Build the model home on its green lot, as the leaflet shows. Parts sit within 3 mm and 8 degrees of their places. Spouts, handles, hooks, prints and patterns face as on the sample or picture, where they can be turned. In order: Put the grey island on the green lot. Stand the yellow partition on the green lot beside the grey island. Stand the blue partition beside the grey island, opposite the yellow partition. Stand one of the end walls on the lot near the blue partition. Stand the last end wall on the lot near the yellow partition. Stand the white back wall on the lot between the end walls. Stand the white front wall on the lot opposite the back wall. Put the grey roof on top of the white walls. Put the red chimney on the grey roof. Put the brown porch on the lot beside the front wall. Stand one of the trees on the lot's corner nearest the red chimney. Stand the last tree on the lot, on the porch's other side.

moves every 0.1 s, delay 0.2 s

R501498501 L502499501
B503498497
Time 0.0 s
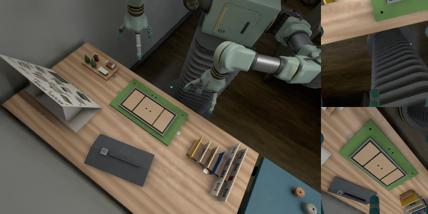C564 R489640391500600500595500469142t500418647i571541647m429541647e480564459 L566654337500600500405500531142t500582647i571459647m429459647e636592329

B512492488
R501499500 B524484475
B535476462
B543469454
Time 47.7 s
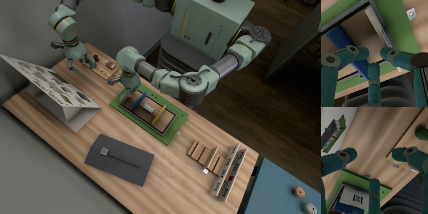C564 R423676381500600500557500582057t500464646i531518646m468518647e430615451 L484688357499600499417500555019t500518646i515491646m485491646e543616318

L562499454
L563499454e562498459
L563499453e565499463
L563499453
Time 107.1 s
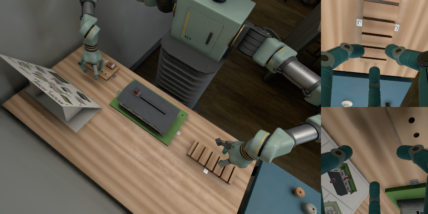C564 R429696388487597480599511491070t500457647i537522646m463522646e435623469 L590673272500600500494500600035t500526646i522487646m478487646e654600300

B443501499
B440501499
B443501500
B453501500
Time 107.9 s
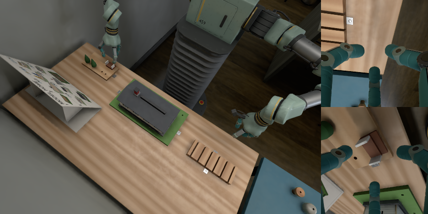C564 R451695419487597479599512491070t500457647i537522646m463522646e455623498 L611672303499600500494500600035t500526646i522487646m478487646e673600329

hold
hold
hold
hold
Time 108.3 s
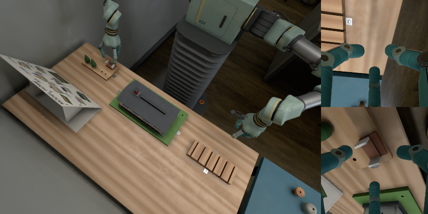C564 R450696418487597480599511491070t500457647i537522646m463522646e456623499 L610673301500600501494499600035t500526646i522487646m478487646e674600329

hold
hold
hold
hold
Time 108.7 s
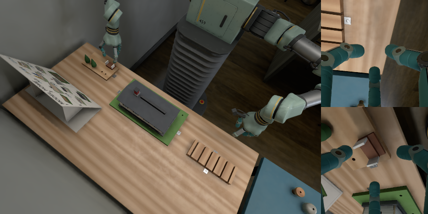C564 R451696419487597480599512491070t500457647i537522646m463522646e456623500 L611673303500600500494500600035t500526646i522487646m478487646e674600330

R501498501
hold
hold
R500504500
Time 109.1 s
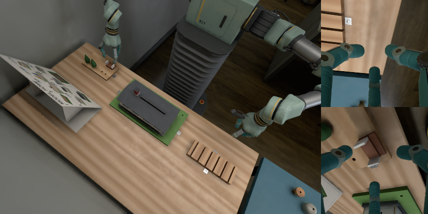C564 R450696419487597480599511491070t500457647i537522646m463522646e456623500 L610673302500600500494500600035t500526646i522487646m478487646e674600330

R498511499
R499521499
R499529500t500504500i497498500m503498500
R501529501t500512500i490494500m510494500
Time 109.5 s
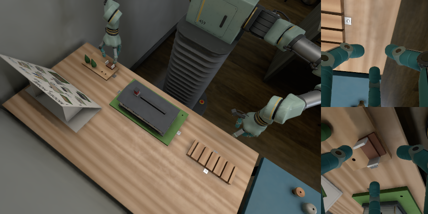C564 R450697419487597480599511491070t500457647i537522646m463522646e456624499 L611673302500600500494500600035t500526646i522487646m478487646e674600330

R501524501500500501500t500512500m510494500
R501515501t500507500i491494500m510494500
Rt500505498i495497498m506496498
Rt500506497i496498498m506494497
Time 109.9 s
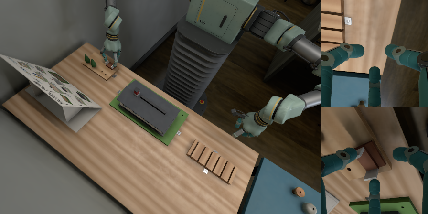C564 R450705418487597480599512491056t500464647i530518646m468519647e456627498 L611673302500600500494500600035t500526646i522487646m478487646e674600330

Rt500507497i497498498m506493497
R501501501t500508498i497498499m507493497
Rt500509498i497498499m508492497
R501501501t500510498i496498499m509491497
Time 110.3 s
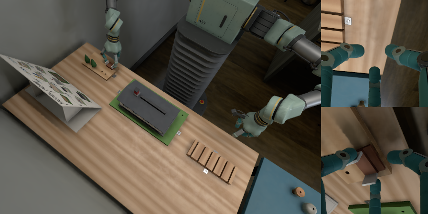C564 R450707418486597480599512491051t500464646i525514645m470519646e456628497 L611673302500600500494500600035t500526646i522487646m478487646e674600330

Rt500511498i496498499m510490497
Rt500512497i496498498m511490496
R501501501t500512497i496498499m512489496
Rt500513496i496498498m513488495
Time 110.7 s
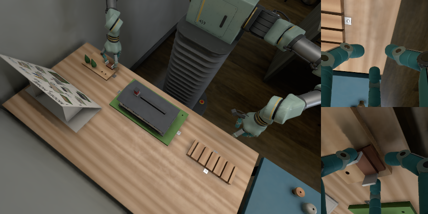C564 R450707418486597480599512491048t500464646i521512644m470519646e456628497 L611673302500600500494500600035t500526646i522487646m478487646e674600330

Rt500514496m514487495
Ri497498498m515486494
R502500501t500515495i497498498m516485493
R502497501t500516495i496498499m517484493
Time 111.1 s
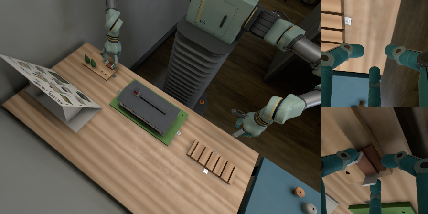C564 R450707418486597480599513491044t500465646i517510642m470520646e456628497 L611673302500600500494500600035t500526646i522487646m478487646e674600330

R502493501
R503486500t500518494i497498499m517482492
R506478498t500519494i497498498m518481491
R514476493i497498498m518479491
